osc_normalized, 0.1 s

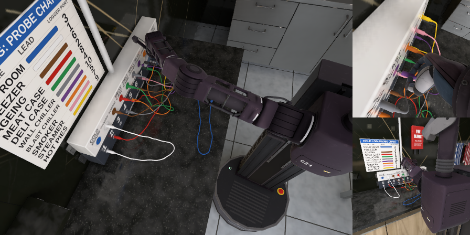R -55 -759 155, 45 -31 -84, -89 -9 -44, 1, tips 14 29 90, 15 48 92, 6 38 52, -9 36 47, -19 35 43. Base. Camera 498 -293 903, -43 -25 -87, -45 89 -3

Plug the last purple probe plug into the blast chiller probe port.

[0.001, -0.008, 0.002, 0.000, 0.000, 0.000, 1.00, 0.000, 0.000, 0.000, 0.000, 0.000, 0.000, 0.000, 0.000, 0.000, 0.000, 0.000, 0.000, 0.000, 0.000, 0.000, 0.000, 0.000, 0.000]
